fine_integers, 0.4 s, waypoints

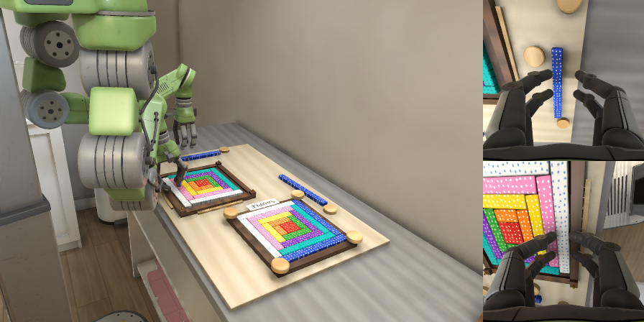R 320 36 48, 17 -9 -98, -96 21 -18, 18, tips 19 -17 144, 18 16 144, -18 20 146, -18 -22 146. L 502 227 78, 0 0 -100, 21 98 0, 33, tips 18 25 146, 18 -25 146, -18 -25 147, -18 25 146. Base. Camera -198 -819 594, 63 65 -42, 74 -68 5
32030,3562,4762,-19081,23844,-2622,1766,1861,-1739,14440,1842,1627,14442,-1842,2046,14615,-1842,-2182,14616,50170,22746,7829,-3351,-31201,34,3339,1842,2486,14639,1842,-2452,14641,-1842,-2481,14671,-1842,2519,14645,0,0,0

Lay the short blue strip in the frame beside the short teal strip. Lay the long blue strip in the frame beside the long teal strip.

35484,1141,6776,-19206,23933,-2684,3262,1861,-2439,14640,1842,2376,14603,-1842,2407,14695,-1842,-2658,14684,52090,20973,5643,-3364,-31197,36,3342,1842,2495,14613,1842,-2488,14650,-1842,-2453,14678,-1842,2550,14664,4,-6,2
